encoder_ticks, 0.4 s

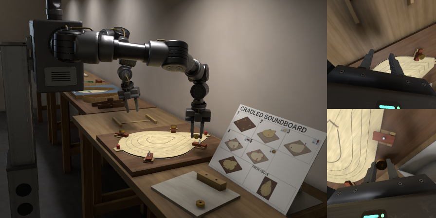R joints 88 19 -114 64 -67 9 -105, 621 -238 105, -1 0 -100, 88 -47 -1, 29. L joints 92 21 -116 122 -71 -24 69, 449 171 132, 23 3 -97, 84 -51 18, 44. Torso joints 919. Base. Camera -91 -1453 593, 39 88 -26, 92 -40 4
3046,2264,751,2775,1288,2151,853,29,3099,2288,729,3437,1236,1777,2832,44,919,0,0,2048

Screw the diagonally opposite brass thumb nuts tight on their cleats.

3014,2173,725,2596,1302,2207,830,0,3086,2159,728,3417,1260,1859,3123,44,919,0,0,2048
